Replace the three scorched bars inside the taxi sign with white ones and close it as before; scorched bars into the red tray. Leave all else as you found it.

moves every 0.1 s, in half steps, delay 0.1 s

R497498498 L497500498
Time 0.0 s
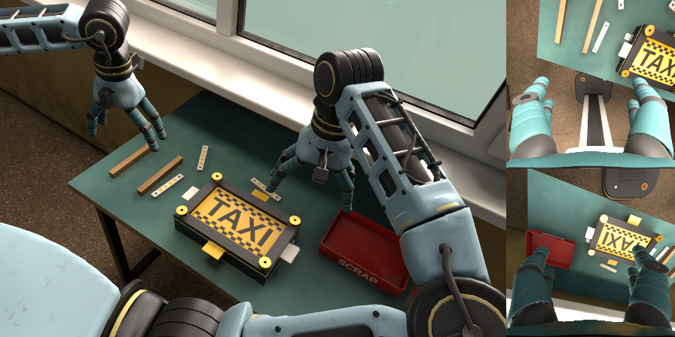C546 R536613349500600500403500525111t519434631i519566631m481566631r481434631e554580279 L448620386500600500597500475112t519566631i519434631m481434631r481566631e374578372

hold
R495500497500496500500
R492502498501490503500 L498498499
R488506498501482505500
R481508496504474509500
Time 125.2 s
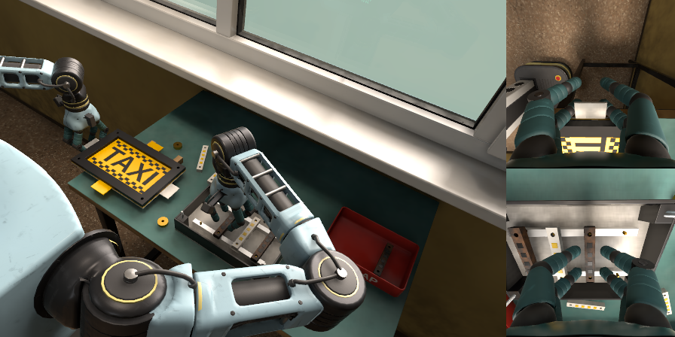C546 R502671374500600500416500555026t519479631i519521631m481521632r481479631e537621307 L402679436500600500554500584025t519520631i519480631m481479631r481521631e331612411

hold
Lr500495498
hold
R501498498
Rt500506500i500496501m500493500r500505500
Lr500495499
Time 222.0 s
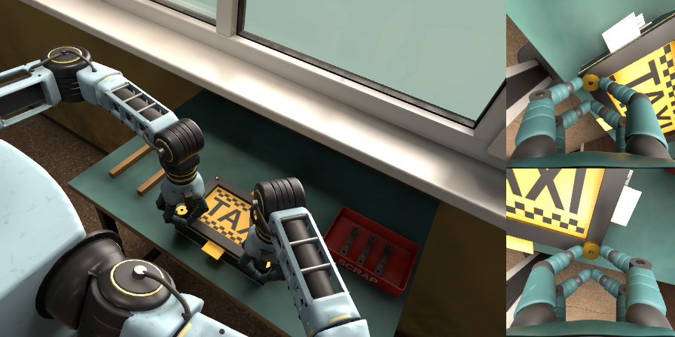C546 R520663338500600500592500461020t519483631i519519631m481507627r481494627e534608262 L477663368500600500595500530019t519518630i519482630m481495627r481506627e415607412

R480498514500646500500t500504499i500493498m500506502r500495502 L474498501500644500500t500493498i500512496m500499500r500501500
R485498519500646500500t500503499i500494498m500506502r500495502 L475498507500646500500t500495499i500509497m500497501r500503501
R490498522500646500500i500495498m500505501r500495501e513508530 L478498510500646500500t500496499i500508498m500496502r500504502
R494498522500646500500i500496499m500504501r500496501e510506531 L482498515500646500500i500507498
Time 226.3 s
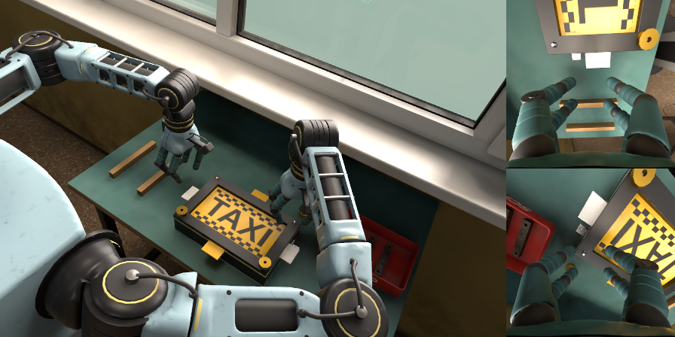C546 R538657371499600499401499488039t519472631i519528632m481528631r481472631e540617297 L472657400500600500449500414040t519529631i519472631m481472631r481528631e398604422

R535504584504388498500 L480498576501366498500
R530512572504402498500 L480500576501366498500
R520532550502432497500 L480500576501366498500
R510550527502462497500 L481500574502364501500
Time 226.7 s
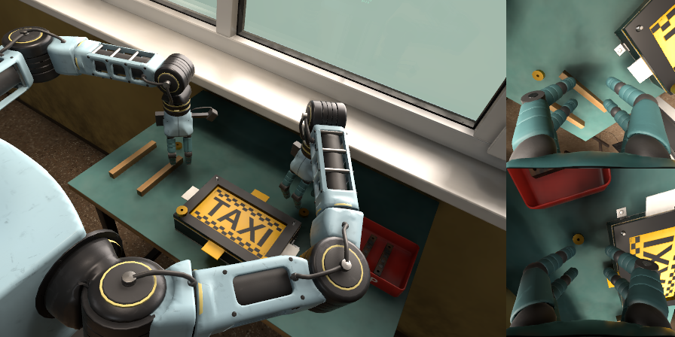C546 R545658386499600499431498427039t519472631i519528632m481528631r481472631e537616312 L469657414500600500528500404040t519529631i519472631m481472631r481528631e393604423

R504556509502484497500 L481500574502364501500e482490504
R501550503 L481500574502366501500e485492503
R498534499 L481500574502370501500
R498518499 L482506568500378500500
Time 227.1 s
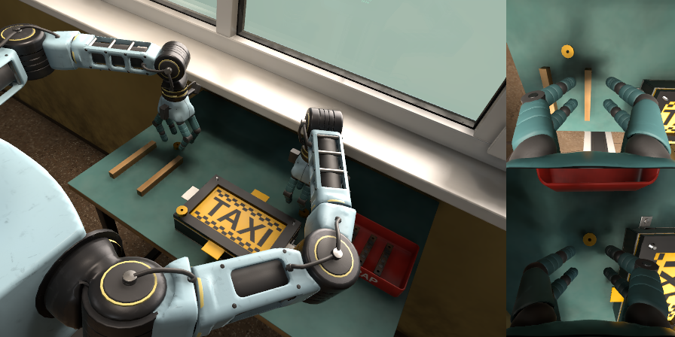C546 R546666390500600499445499416039t519472631i519528632m481528631r481472631e535619315 L466657427500600500590500456040t519529631i519472631m481472631r481528631e389603424

L485526551501406498500
R498502499 L491548532503440499500
L494558515502470501500
L497554505
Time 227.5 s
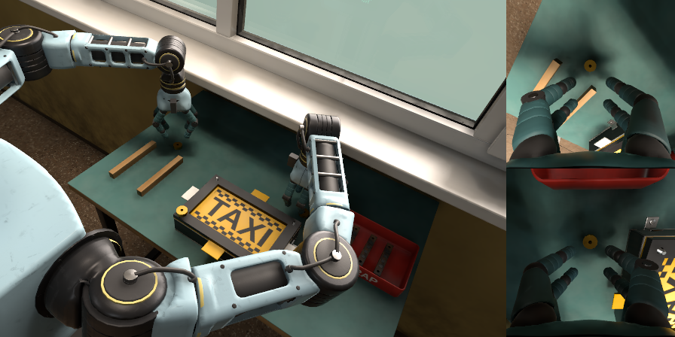C546 R546669390500600500445500416039t519472631i519528632m481528631r481472631e535619314 L463661437500600500599500516040t519529631i519472631m481472631r481528631e387605425

L497536501
L498520499
hold
hold
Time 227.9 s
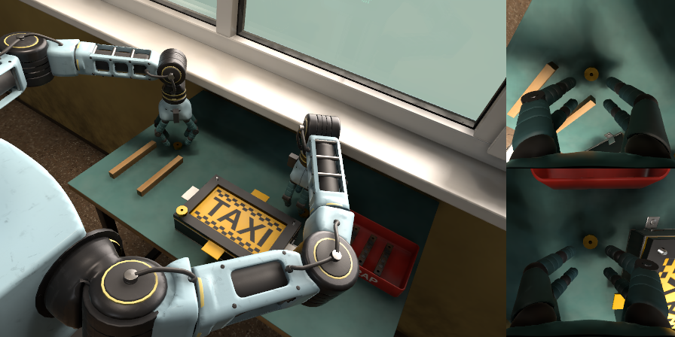C546 R546669390500600500445500416039t519472631i519528632m481528631r481472631e535619314 L463669438500600500598501521040t519529631i519472631m481472631r481528631e388608425

hold
R499514497 L498516496501500498500
R499530497 L498532496
R499542497 L499542497
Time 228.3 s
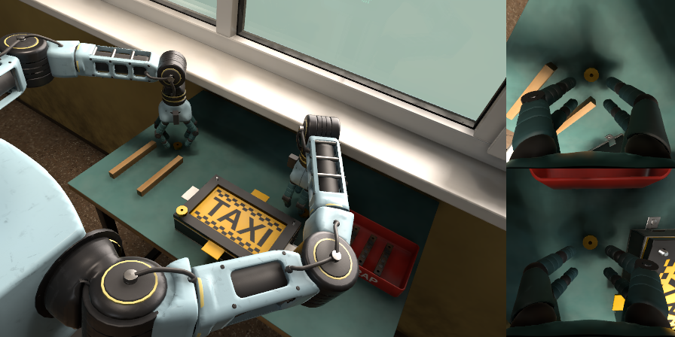C546 R546670390500600500445500417039t519472631i519528632m481528631r481472631e535620314 L463670438500600500598500521040t519529631i519472631m481472631r481528631e388608425

R498540499 L499540497
R498532499 L499532497
R498522499 L498524499
R498512499 L498512499
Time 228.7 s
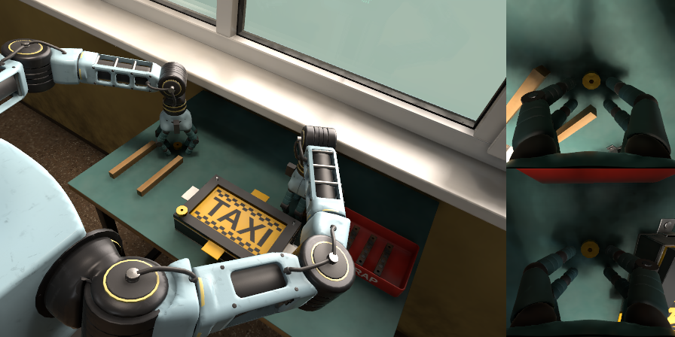C546 R546677390500600500445500416039t519472631i519528632m481528631r481472631e535622314 L463677438500600500598500521040t519529631i519472631m481472631r481528631e388611424

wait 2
L498500499
Ri500501499
Rt500506500i500493500m500494500r500506500 Lt500493499i500505500m500506500r500495500
Rt500508498i500489497m500490498r500510498 Lt500495499i500503500m500504500r500497500
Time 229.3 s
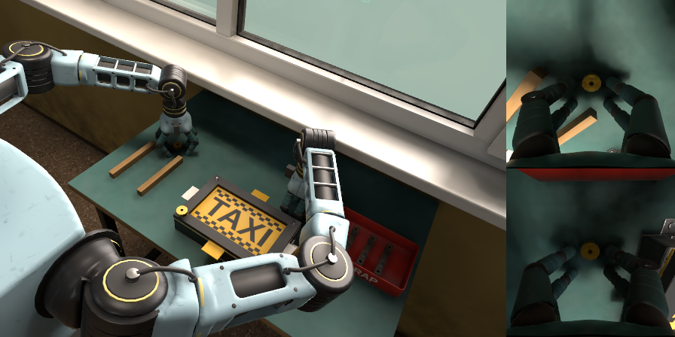C546 R546678390500600500445500416039t519472631i519528631m481528631r481472631e535623314 L463678438500600500598500521040t519528631i519472631m481472631r481528631e388612424

Rt500523492i500466486m500467486r500534486 Lt500489497i500516496m500517496r500484496
Rt500534481i500452466m500452467r500548467 Lt500475490i500537482m500537482r500463483
Rt500534479i500454462m500457464r500543464 Lt500465480i500550463m500549463r500451464
Rt500535479i500453461m500467472r500533472 Lt500466479i500546463m500538467r500461468
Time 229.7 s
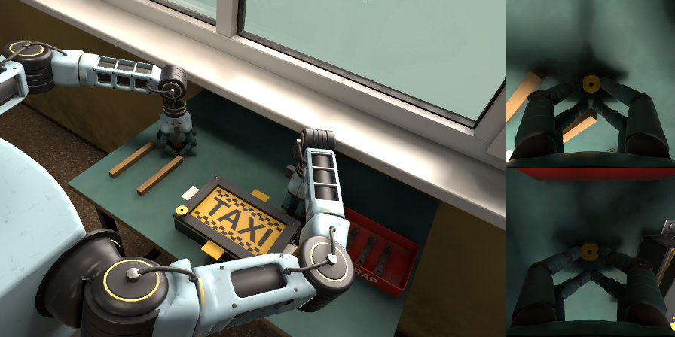C546 R546679390500600500445500417018t519482628i519516629m481505624r481495624e535623314 L463679438500600500598500521019t519518629i519483629m481495624r481505624e388612424

R498492499t500534480m500467473 L498494499t499465479i500547462m500533472r500467472
R498474499 L498476499t499466480
R498448499i500452460m500467472 L498450499i500547461
R498416499 L497418498i500548460m500533471r500467471
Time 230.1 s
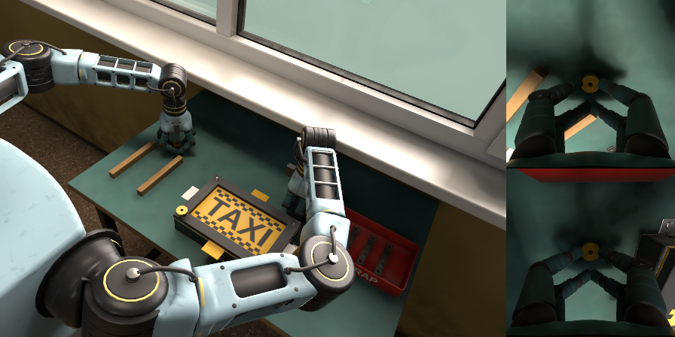C546 R546676390500600500445500417017t519483628i519517629m481504625r481495625e535622314 L463677438500600500598500521017t518516628i519482629m481496625r481505625e388612424

R498394496 L498396496500498500500
R489400487 L503400490500484500500
R483422474499494502500 L515420481500466500500
R475454456499470502500 L531452465499434502500
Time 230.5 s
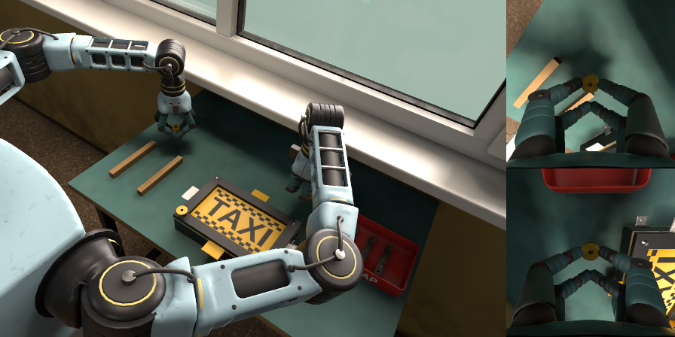C546 R545660389501600500445501416017t519483628i519517629m481504625r481495625e536617314 L464660437501600501597499526017t518516628i519482629m481496625r481505625e387605425

R472478445499438502500 L545476450499404502500
R477494448499404502500t500532481i500452459m500467471r500533471 L555492439498382499500
R487498458499380502500 L558496434500372500500
R494498469499368502500 L560498435500368500500e565490475
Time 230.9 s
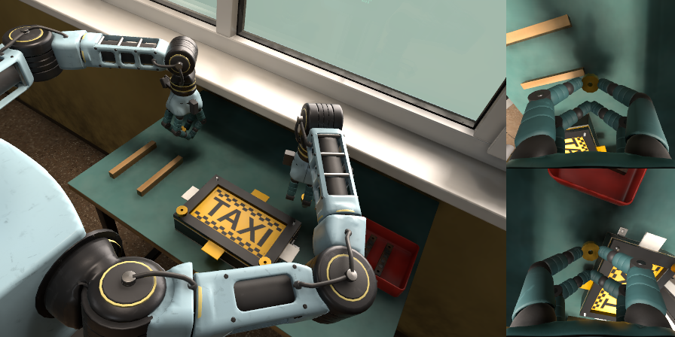C546 R542656381500600500482500402017t519483628i519517629m481504625r481495625e538615306 L472656429500600500567500574017t518516628i519482629m481496625r481505625e394603423

R498498476500364500500 L560498435500366500500
R501498478500364500500 L561498433501366498500
R502498480500364500500 L559498432499366497500
R504498481499366502500 L558498434499366497500
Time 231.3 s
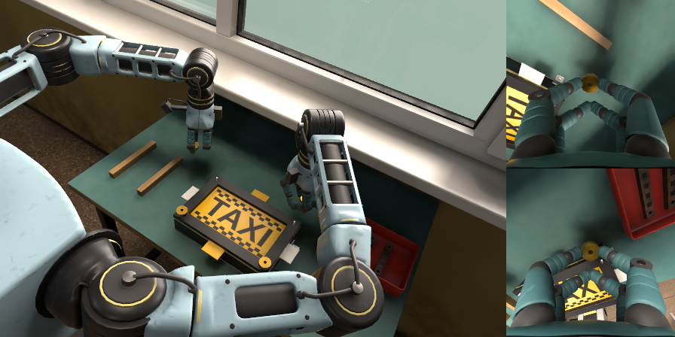C546 R542656376500600500560500420017t519483628i519517629m481504625r481495625e539615301 L483656417500600500492499600017t518516628i519482629m481496625r481505625e405601418

R503498483499366502500 L557498436499370497500
R503498483500364500500 L550500444500384500500t501468481i499548459
R503498483500364500500 L541504452500404500500
R503498483500364500500 L525514468501438498500
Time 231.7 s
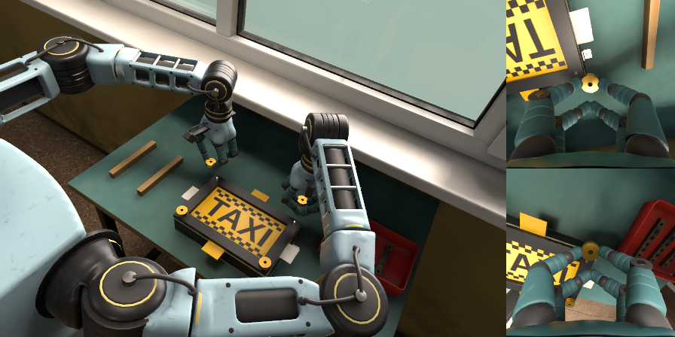C546 R543656373500600500599500490017t519483628i519517629m481504625r481495625e540614298 L493656407499600500426499567017t519516628i519483629m481496625r481505625e416601412

R503498483500364500500 L510522483499468497500
R503496483500364500500 L500518496
R503498483500366500500e502490485
R503502483499376502500t500532482i500452458
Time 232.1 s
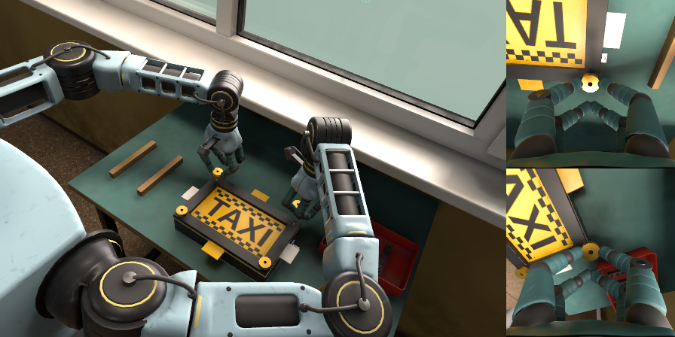C546 R544656371500600500575500566017t519483628i519517629m481504625r481495625e540613295 L496659404500600500413500550017t519516628i519483629m481496625r481505625e419602409

R503506486499392502500
R500514491500424500500
R500520496500456500500
R498516496
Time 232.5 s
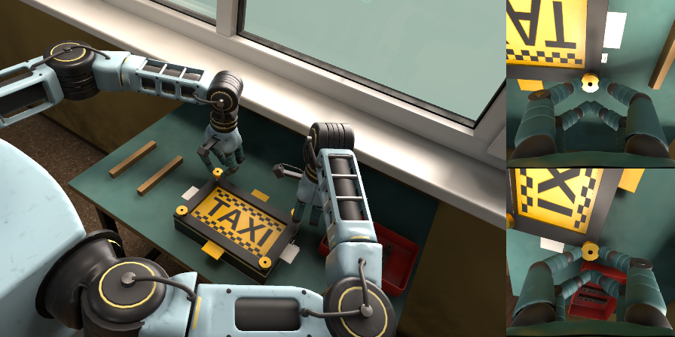C546 R545658369500600500524500597017t519483628i519517629m481504625r481495625e540612293 L496659404500600500414500550017t519516628i519483629m481496625r481505625e419602409

R497508498
hold
hold
R497504501 L496504500
R497508501 L496510500
